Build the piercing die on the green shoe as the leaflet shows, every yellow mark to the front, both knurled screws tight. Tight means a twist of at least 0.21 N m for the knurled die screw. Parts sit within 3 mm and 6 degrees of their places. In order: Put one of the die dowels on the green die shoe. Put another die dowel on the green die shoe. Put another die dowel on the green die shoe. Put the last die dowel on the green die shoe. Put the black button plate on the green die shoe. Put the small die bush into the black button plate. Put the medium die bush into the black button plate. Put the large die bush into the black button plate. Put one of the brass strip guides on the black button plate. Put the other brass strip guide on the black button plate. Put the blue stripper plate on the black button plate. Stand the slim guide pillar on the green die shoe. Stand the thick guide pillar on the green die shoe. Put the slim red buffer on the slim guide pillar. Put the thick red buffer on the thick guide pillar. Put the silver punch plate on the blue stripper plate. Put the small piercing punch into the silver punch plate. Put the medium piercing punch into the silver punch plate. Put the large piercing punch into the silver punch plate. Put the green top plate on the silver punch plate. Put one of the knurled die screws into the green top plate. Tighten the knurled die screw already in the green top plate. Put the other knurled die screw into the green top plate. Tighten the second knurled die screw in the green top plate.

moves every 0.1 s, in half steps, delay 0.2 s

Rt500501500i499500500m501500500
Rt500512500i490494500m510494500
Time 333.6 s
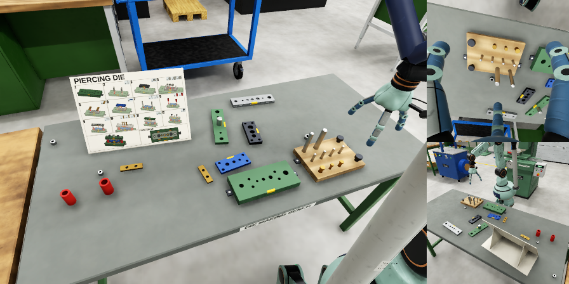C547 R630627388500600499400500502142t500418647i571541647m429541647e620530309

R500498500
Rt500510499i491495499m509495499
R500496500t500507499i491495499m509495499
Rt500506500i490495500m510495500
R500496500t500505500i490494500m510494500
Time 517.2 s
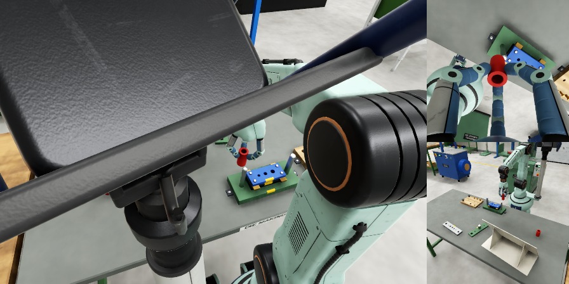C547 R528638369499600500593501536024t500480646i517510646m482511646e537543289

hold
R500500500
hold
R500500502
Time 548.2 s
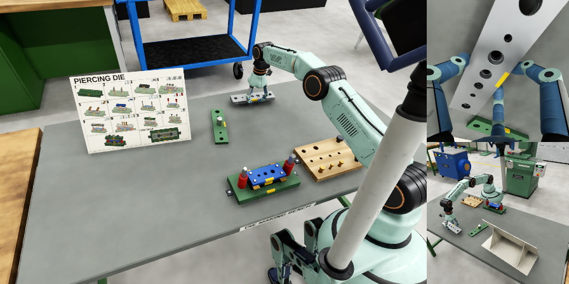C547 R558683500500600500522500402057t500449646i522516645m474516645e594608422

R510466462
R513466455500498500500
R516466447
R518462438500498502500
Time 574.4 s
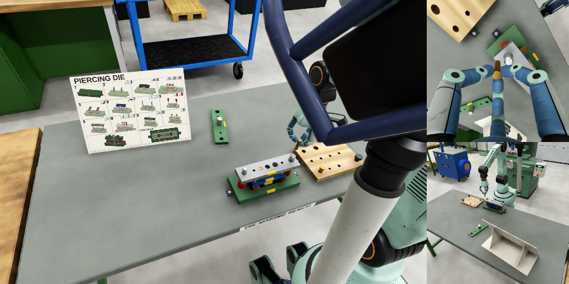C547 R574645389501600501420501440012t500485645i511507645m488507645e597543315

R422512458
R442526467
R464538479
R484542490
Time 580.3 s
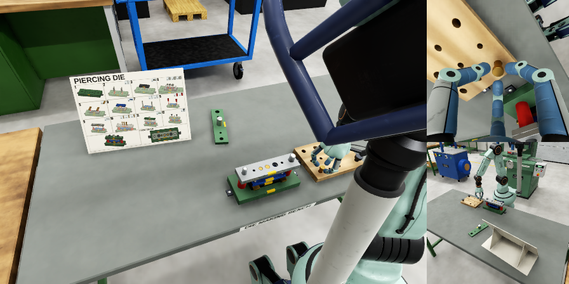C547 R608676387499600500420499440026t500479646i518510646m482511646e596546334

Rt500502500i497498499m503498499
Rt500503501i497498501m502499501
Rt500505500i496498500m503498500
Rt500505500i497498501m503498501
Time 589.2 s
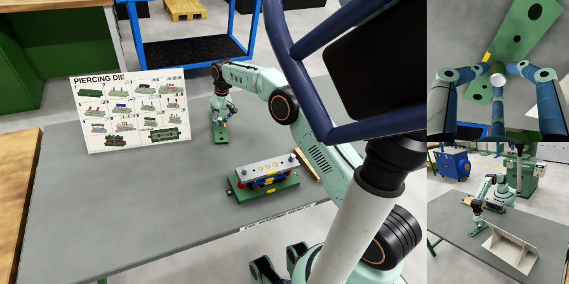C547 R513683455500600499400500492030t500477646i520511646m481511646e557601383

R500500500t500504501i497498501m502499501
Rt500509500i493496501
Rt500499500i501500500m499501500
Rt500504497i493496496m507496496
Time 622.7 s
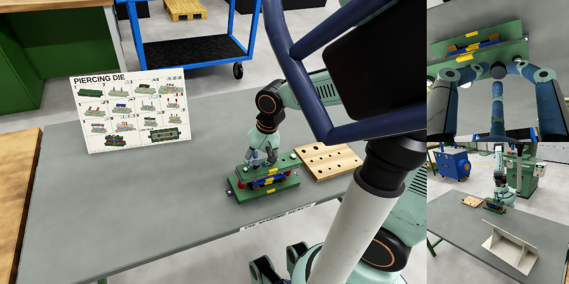C547 R540653373500600500406500533031t500477647i520512647m480511646e595544323

R500500500500386498500
R500500500502388498500
R500500500502390500500
R500500500500390500500
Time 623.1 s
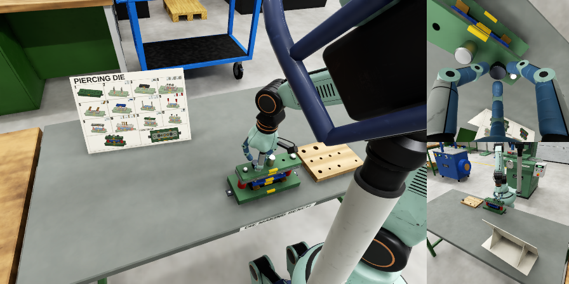C547 R540653373500600500413500450031t500477647i520512647m480511646e595544324

R500500500500388500500
R500502500502388500500
R500502500502390500500
R500502500502394500500t500505500i496498500m504498500
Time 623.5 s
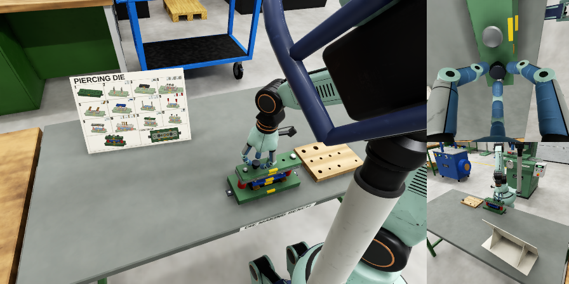C547 R540653373500600500481500402031t500477647i520512647m480511646e595544324

R500506500500410500500
R500510500500432500500t500505500i496498500m504498500
R500508500500462500500t500500499i496497500m500501500
Rt500504498i497498498m504498498
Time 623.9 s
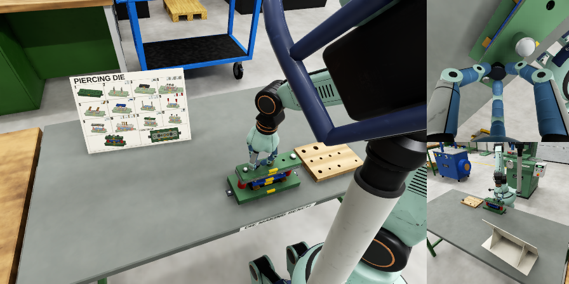C547 R540654373500600500550500414025t500480647i518510647m482510647e595544324

Rt500507497i493496496m508496496
Rt500508497m509495496
R500500500500504500500m508495497
R500500500500526500500i494496497
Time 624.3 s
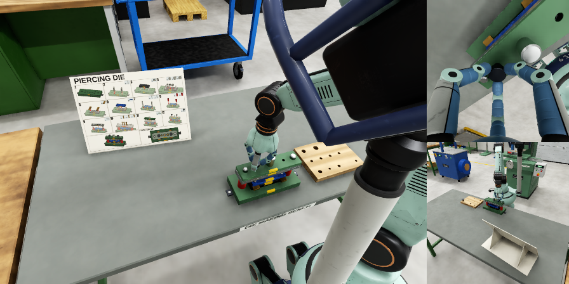C547 R540655373500600500559500420023t500480647i516510646m482510646e594544324

R500500500500556500500m507495497
R500500500500586500500
R500500500500608500500
R500500500498614500500t500508497i491496496m508493496
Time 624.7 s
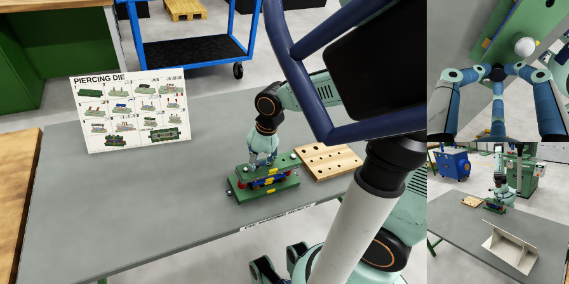C547 R540655373500600500533500406023t500480646i517509646m483510646e594544324

R500500500498616500500t500509497i490495496m509492495
R500500500500618500500t500509496i490495495
R500500500500618500500i490494495
R500500500498618500500
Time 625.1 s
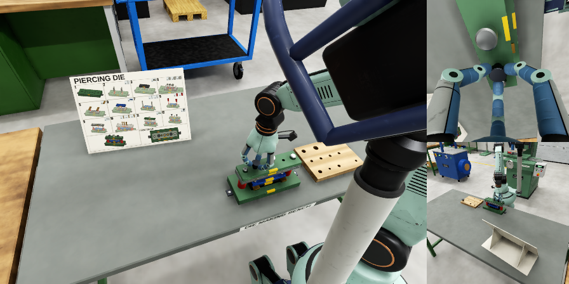C547 R540655373500600500449500414023t500481646i516510646m483510646e594544324

R500500500498618500500m510491494
R500500500498618500500
R502500500500618502500
R502500500500618500500
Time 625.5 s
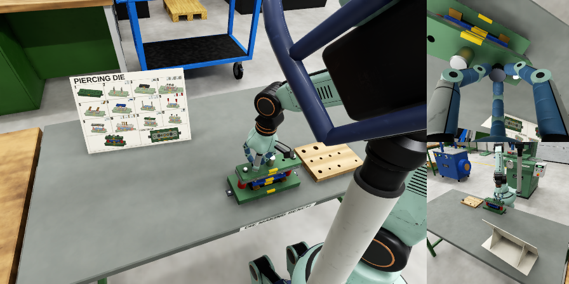C547 R540655373500600500401500486023t500481646i516510646m483510646e594544324

R502500500498616500500
R500500502498618500500
R502500500500618500500
R502500500500618502500
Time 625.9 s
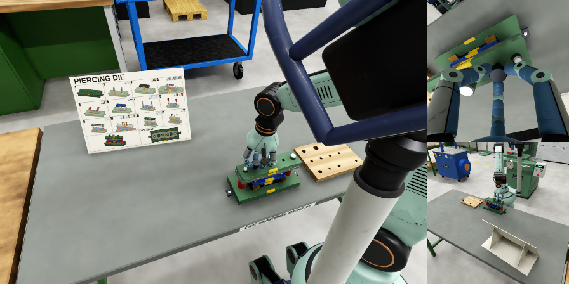C547 R540655373500600500427500568023t500481646i517510646m483510646e594544324

R502500500500618502500
R502500500498618500500i489495495m509491495
R502500500498616500500
R502500500500618500500
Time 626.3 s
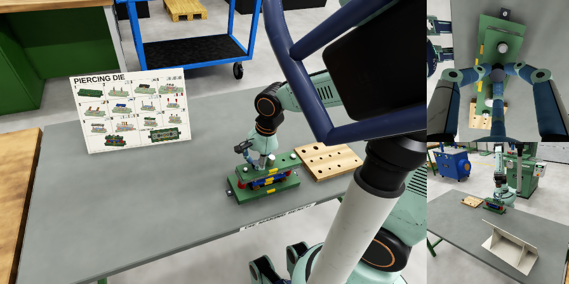C547 R540655373500600500508500600023t500481646i517509646m483510646e594544324

R502500500500618500500
R502500500500618502500
R500500500500618502500
R500500500498618500500
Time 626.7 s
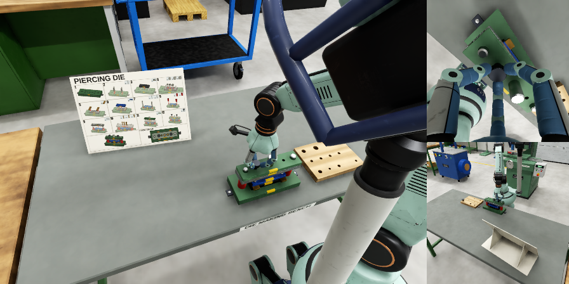C547 R540655373501600500576500565023t500480646i517509646m483510646e594544325

R500500500498614500500t500509497m508491495
R500500498500596500500
R500500498500572500500
R500500500500540500500
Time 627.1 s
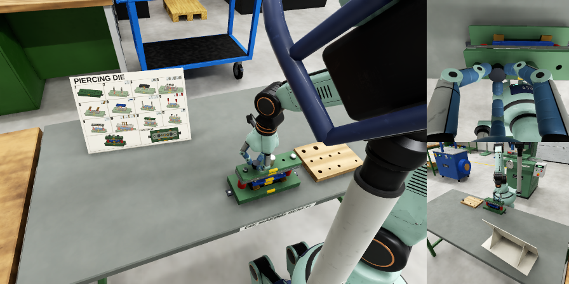C547 R540655373500600500597500474023t500480646i516510646m483509646e594544325

hold
Rt500508497i492496496m507492496
R500500500500500500500t500506498i494497498m506493497
R500500500500498500500t500505498i495498498m504495498
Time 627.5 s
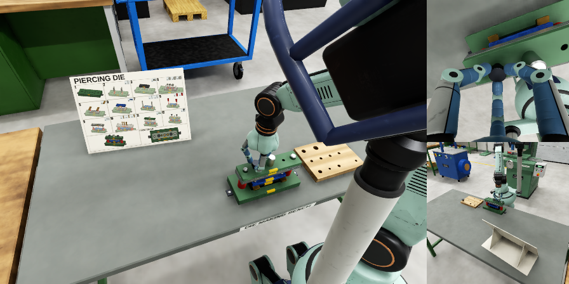C547 R540655373500600500587500451023t500480647i516510646m482509646e594544324

R500492498500488500500t500502499i498499499m502498499
R500486498500472500500t500499500i501500500m499500500
R500488500500438500500t500497500i503501500m498502500
R500496500500406500500m498502500
R500500500500394500500
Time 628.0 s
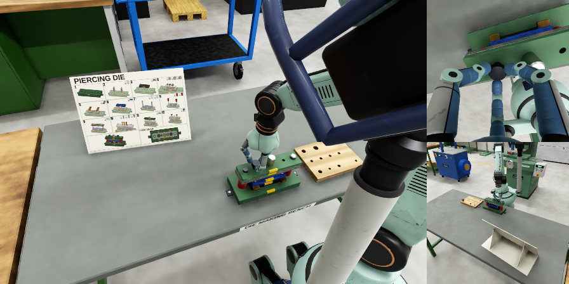C547 R540653373500600500592500460024t500479647i517510646m482509646e595544324

R500500500502390500500
R500500500502388500500i501501500m500501500
R500500500502390498500
R500500500500390498500
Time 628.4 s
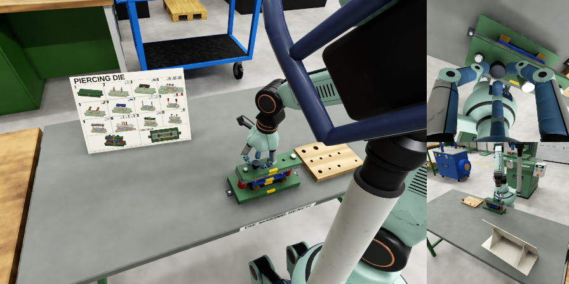C547 R540653373500600500594500535029t500477647i519511646m480511646e595544323

R500500500500390500500i501500500
R500500500500388500500
R500500500500388500500
R500500500500388500500
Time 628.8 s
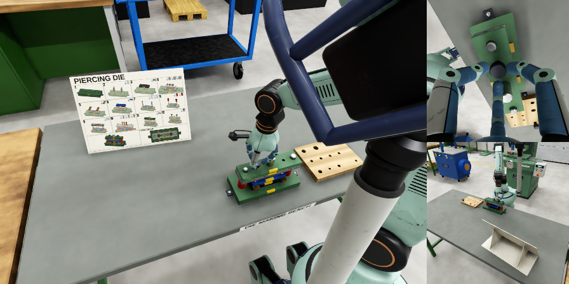C547 R540653373500600500537500593030t500477647i520512646m480512646e595544324

R500500500502388500500
R500500500502390500500
R500500500502390500500
R500500500500390498500
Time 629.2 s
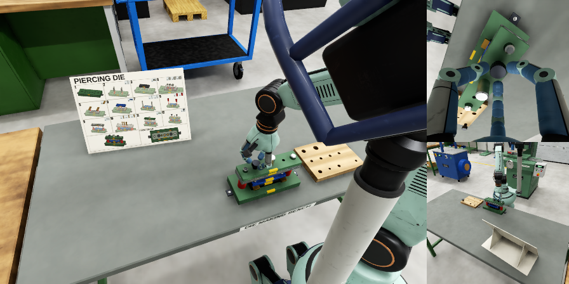C547 R540653373500600500454500589030t500477647i520512646m480512646e595544323

R500500500500390498500
R500502500502388500500
R500500500502388500500
R500500500500388500500
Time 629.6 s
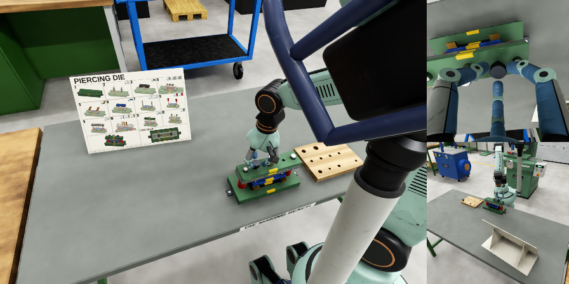C547 R540653373500600500403500526030t500477647i520512646m480512646e595544324

R500500500500388500500
R500500500502390500500
R500500500502388500500
R500500500502390498500
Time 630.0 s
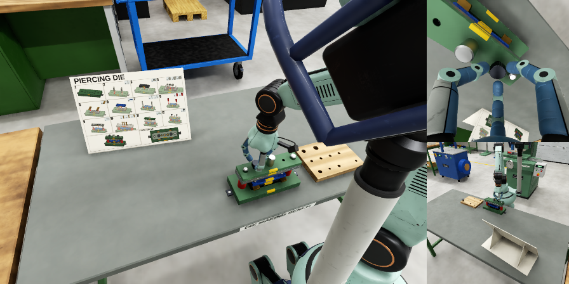C547 R540653373500600500411499454030t500477647i520512646m480512646e595544324

R500500500502390498500
R500502500500388500500
R500504500500392500500t500506500i496498500m504498500
R500508500502410500500
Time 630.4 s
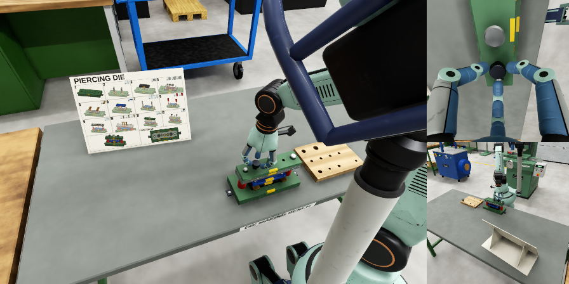C547 R540653373500600500485500401030t500477647i520512646m480512646e595544324

R500512500502432500500t500506499i496498500m504498500
R500508500500464500500t500500499i498499500m499500500
R502504500500488500500t500505498i496497498m505497498
Rt500508497i492495496m509495496
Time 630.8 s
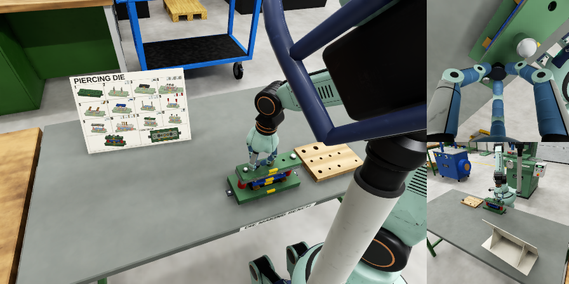C547 R540654373500600500546500411025t500480647i518511647m482510647e594544324

hold
R500500500500506500500t500509496i492495496m511495495
R500500500500528500500t500510496i491494496m512494495
R500500500498554500500t500509496i492495496m510495495
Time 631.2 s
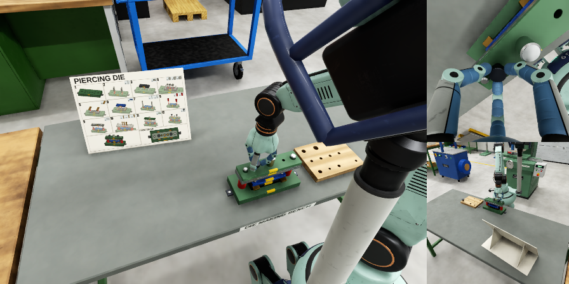C547 R540655373500600500555500417023t500481647i517510646m482510647e594544324

R502500500498584500500t500507497i493497497m508495496
R502500500500606500500
R500500500500614500500t500508497i492496496m509494495
R500500500498618500500t500509497i491495496m510493495
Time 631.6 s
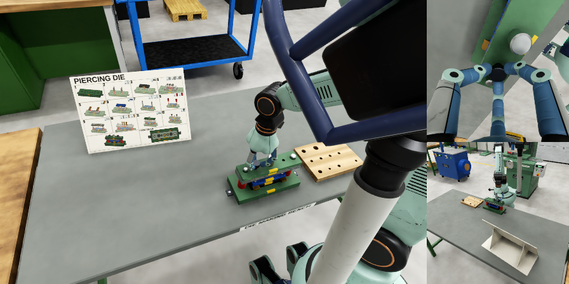C547 R540655373500600500519500402023t500481647i517509646m483510646e594544325

R500500500498618500500t500510496i489495495m511493494
R500500500500616500500
R500500498500618500500t500509496m511492494
R500500498498618502500
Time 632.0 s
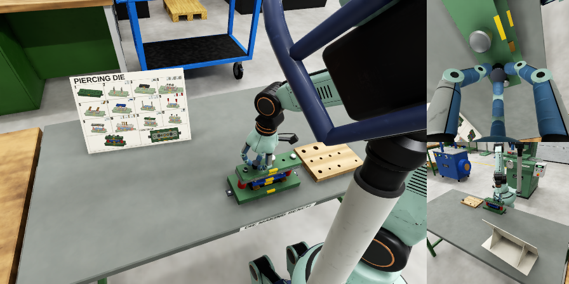C547 R540655373500600500437500423023t500482647i517510646m483511646e594544325

R500500500498618502500
R500500500500616500500
R500500500500616500500
R500500500498618502500
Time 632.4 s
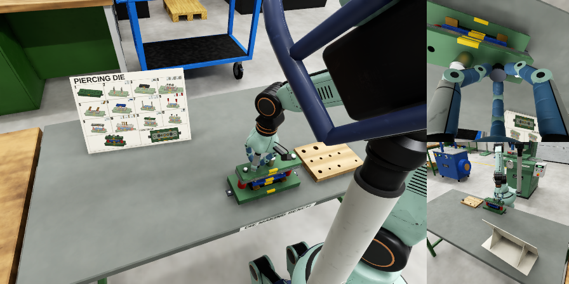C547 R540655373500600500400500501023t500482647i517510646m483510646e594544324

R500500500498616502500
R500500500498616500500
R500500500500618500500
R500500502500618500500
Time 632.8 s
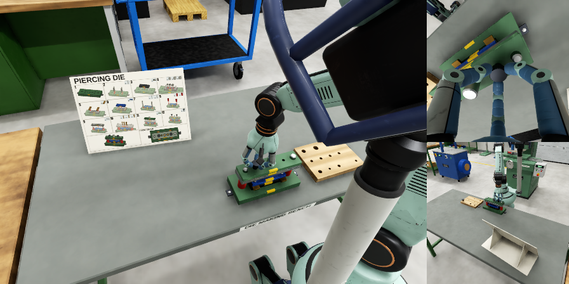C547 R540655373500600500437500577023t500482647i517510646m483511646e594544324

R500500502500616502500
R500500502500618502500
R502500500498618500500
R502500500498618500500
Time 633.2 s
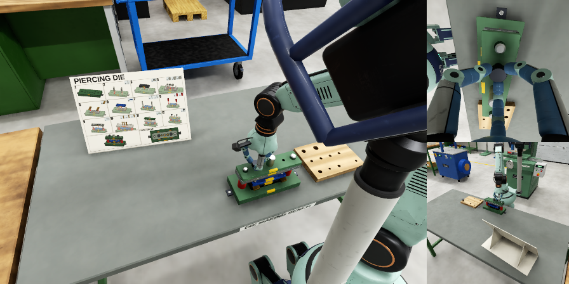C547 R540655373500600500520500598022t500481647i517509646m484511646e594544325

R502500500500616500500i488496495
R502500500500616500500
R502500500500618500500
R502500500500612500500
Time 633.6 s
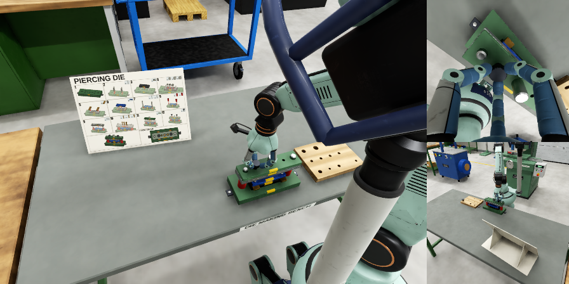C547 R540655373500600500589500546023t500481647i517509646m483510646e594544325

R502500500500594500500
R502500500498570500500
R502500500500540500500
R502500500500514500500
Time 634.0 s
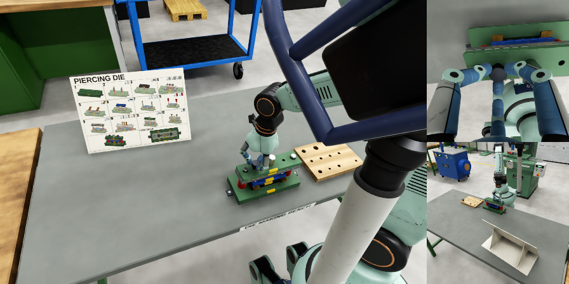C547 R540655373500600500594500467023t500481647i517509646m483510646e594544325

hold
hold
R502492498500486500500t500505498i494498497m506496497
R502484498500470500500t500499500i500499500m501500500
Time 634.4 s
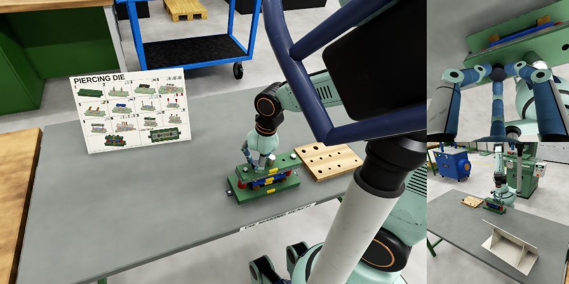C547 R540655373500600500587500450023t500481647i517510646m483510646e594544325

R500484500500436500500t500498500i502501500m499501500
R500492500502404500500t500497500i503501500m498502500
R500500500502392500500t500496500
R500500500500388498500
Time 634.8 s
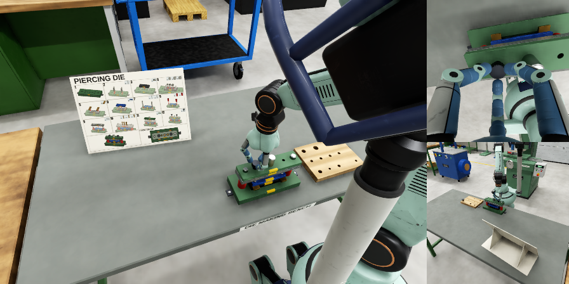C547 R540653373500600500594500466023t500480647i517510646m483509646e595544324

R500500500500386498500
R500502500500388500500
R500500500500388500500
R500500500502388500500
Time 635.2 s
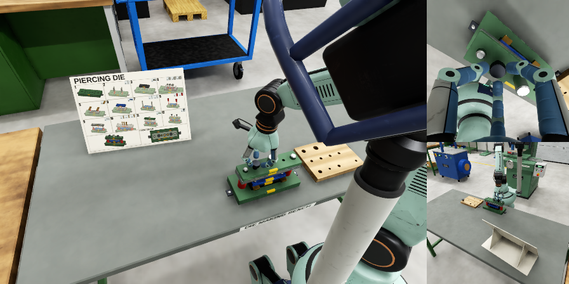C547 R540653373500600500584500554030t500476647i519511646m480511647e595544324

R500500500502386500500
R500500500500388500500
R500500500500388500500
R500500500500388500500
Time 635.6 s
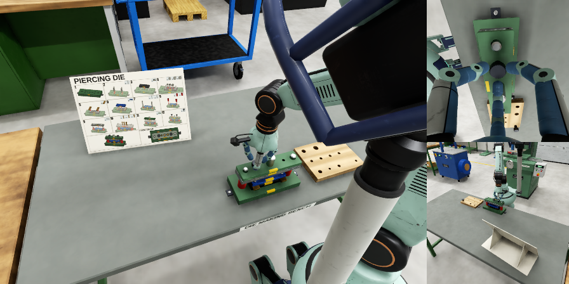C547 R540653373500600500514500599030t500476647i520511646m480511647e595544324

R500500500502390498500
R500500500502388498500
R500500500500386500500
R500500500500390500500
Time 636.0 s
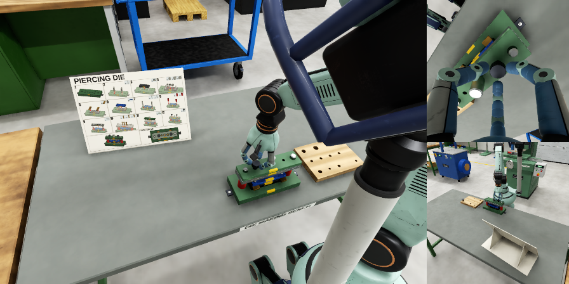C547 R540653373500600500435500576030t500476647i520511646m480511647e595544324

R500500500502388500500
R500500500502388500500
R500500500500388500500
R500500500500388498500
